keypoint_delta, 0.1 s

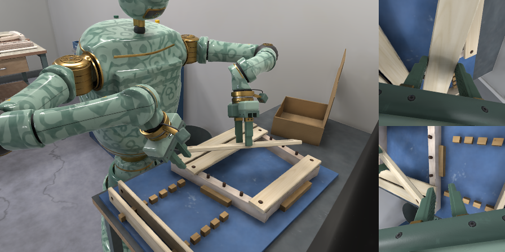R -5 418 567, 46 85 26, -37 45 -81, 24. L 178 448 705, 6 89 -45, 28 -45 -85, 49. Base. Camera 605, 1 49 87, 100 -2 0

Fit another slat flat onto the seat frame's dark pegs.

R480509507495517468486507468 L504499503505523534499501516 B500500500
